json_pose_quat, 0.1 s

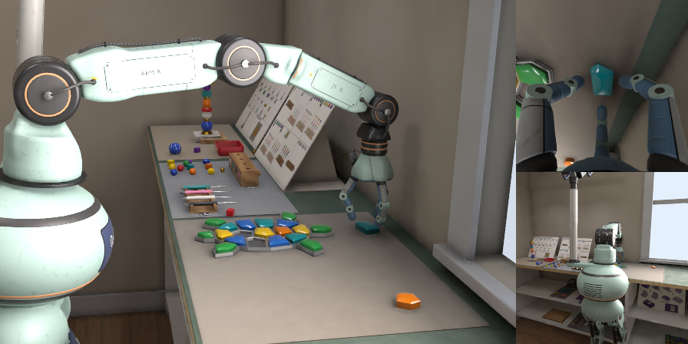R 680 94 840, -1 0 -100, 94 -35 -1, 58, tips 0 -38 146, 32 18 146, -32 18 146. Base. Camera 101 -1374 1362, 20 94 -26, 98 -20 2
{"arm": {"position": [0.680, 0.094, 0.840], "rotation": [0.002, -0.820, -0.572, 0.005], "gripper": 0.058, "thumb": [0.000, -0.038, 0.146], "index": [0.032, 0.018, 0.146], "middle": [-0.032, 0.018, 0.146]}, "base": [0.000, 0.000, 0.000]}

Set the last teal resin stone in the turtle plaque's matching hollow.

{"arm": {"position": [0.679, 0.095, 0.834], "rotation": [0.002, -0.821, -0.572, 0.005], "gripper": 0.051, "thumb": [0.000, -0.036, 0.146], "index": [0.029, 0.017, 0.146], "middle": [-0.029, 0.017, 0.146]}}
